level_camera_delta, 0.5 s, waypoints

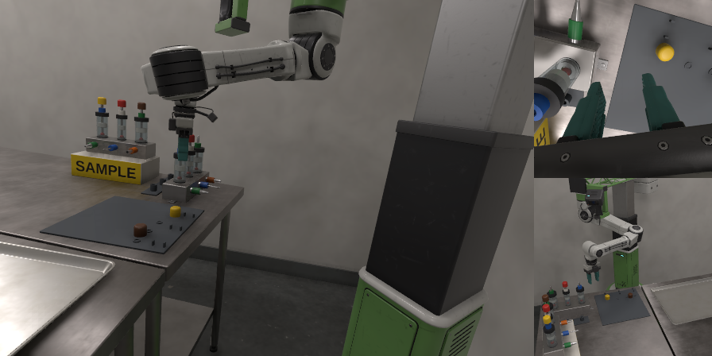R -251 193 931, 0 100 0, 31 0 -95, 43. Base. Camera 373, 3 24 97, 99 -12 0

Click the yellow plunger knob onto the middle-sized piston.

R510621416500500500500 B500500500
